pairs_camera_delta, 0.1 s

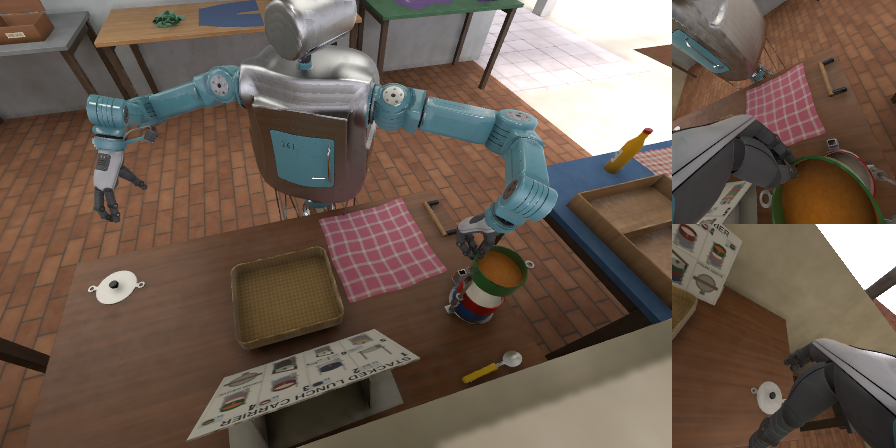R -545 -60 789, -2 62 79, -24 76 -60, 96, tips 15 -12 123, 21 106 124, 4 106 125. L 346 72 734, 28 79 54, 65 26 -71, 0, tips 16 -39 124, 22 -53 125, 5 -53 126. Base. Camera 1664, 1 -62 -79

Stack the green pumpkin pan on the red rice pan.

R: position x=+0 y=+0 z=+0 thumb thumb_x=+0 thumb_y=+0 thumb_z=+0 | L: position x=+11 y=-2 z=+8 rotation rx=-0.2 ry=-4.5 rz=-6.2 thumb thumb_x=+2 thumb_y=-14 thumb_z=-6 index index_x=-1 index_y=+8 index_z=-3 middle middle_x=+0 middle_y=+6 middle_z=-4 | base forward=+0 left=+0 turn_left=+0.0
